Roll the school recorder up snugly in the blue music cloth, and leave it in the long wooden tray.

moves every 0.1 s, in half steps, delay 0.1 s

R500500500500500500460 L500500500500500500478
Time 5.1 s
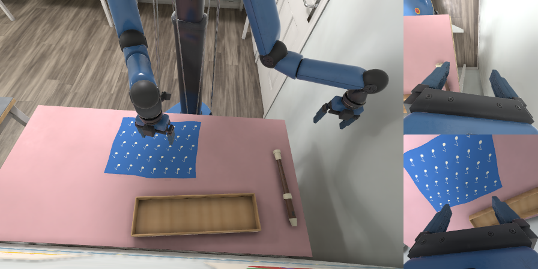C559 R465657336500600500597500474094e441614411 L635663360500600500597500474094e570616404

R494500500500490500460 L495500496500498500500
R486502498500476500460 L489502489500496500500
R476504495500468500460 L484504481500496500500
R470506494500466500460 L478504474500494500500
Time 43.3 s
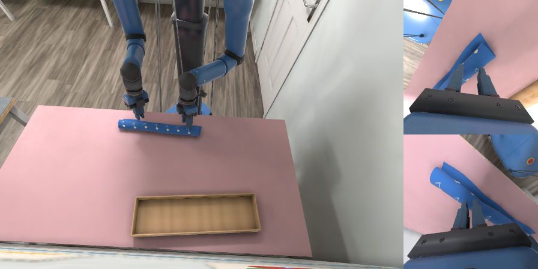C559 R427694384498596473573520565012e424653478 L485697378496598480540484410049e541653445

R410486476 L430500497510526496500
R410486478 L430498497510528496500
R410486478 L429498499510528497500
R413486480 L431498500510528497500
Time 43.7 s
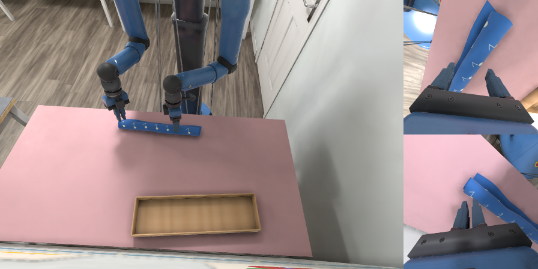C559 R409691380498596473574520564012e427654471 L472697377497599488522489403073e533655436

R423486481499502502500 L440498499509526495500
R435488484 L451498499509526495500
R451492488 L463500500510528497500
R469494492 L476500501510526497500
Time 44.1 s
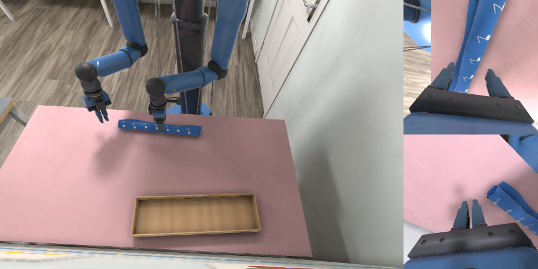C559 R391688375497596472574520564012e425655460 L457696377499600496498496400073e520654426

R484496496 L489498500505514498500
hold
hold
hold
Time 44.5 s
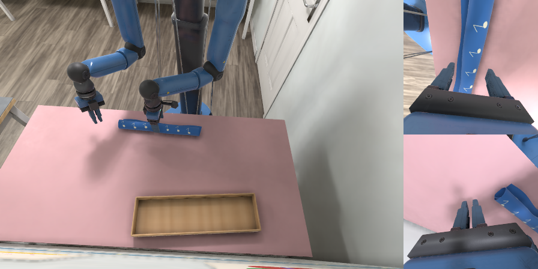C559 R388688374497596473574520564012e424655459 L455696377500600500489500401073e518654424

hold
L498518499
L499534497500502500496
L501536498
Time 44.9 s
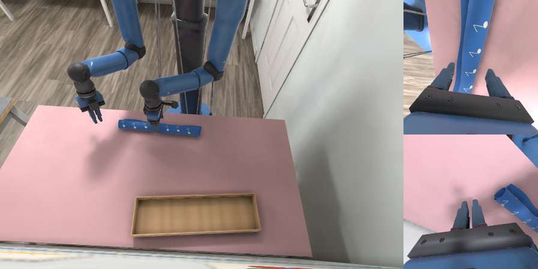C559 R388688375497596473574521564012e424655459 L455699377500600500489500401073e518654424

L500534500500500500482
L500528500
L500522500500500500460
L500514500500500500460
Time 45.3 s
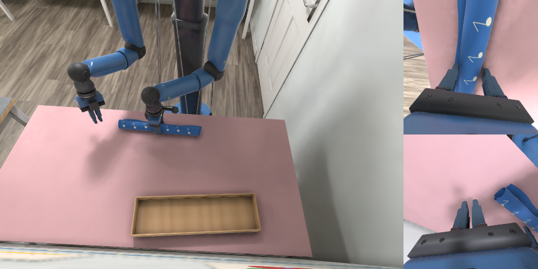C559 R388688374497596473574521564012e424655459 L455706377500600500488500401055e518654425

L500506500500500500460
L500502500
hold
hold
L504486495496498500500
